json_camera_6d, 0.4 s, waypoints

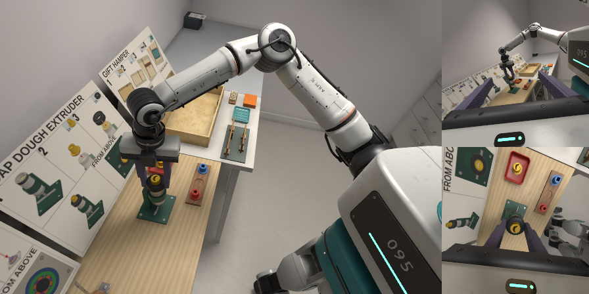R -179 96 671, -12 68 73, 99 8 9, 50. L 108 264 285, -40 -66 64, 90 -15 42, 128. Base. Camera 721, 12 -68 -73
{"right": {"position": [-0.179, 0.096, 0.671], "rotation": [-0.007, -0.732, 0.681, 0.993, 0.075, 0.091], "gripper": 0.050}, "left": {"position": [0.108, 0.264, 0.285], "rotation": [0.182, -0.741, -0.646, 0.896, -0.145, 0.419], "gripper": 0.128}, "base": [0.000, 0.000, 0.000]}

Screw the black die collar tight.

{"right": {"position": [-0.179, 0.097, 0.672], "rotation": [0.612, -0.526, 0.591, 0.782, 0.515, -0.351], "gripper": 0.040}, "left": {"position": [0.108, 0.264, 0.285], "rotation": [0.181, -0.741, -0.646, 0.896, -0.146, 0.418], "gripper": 0.128}, "base": [0.000, 0.000, 0.000]}
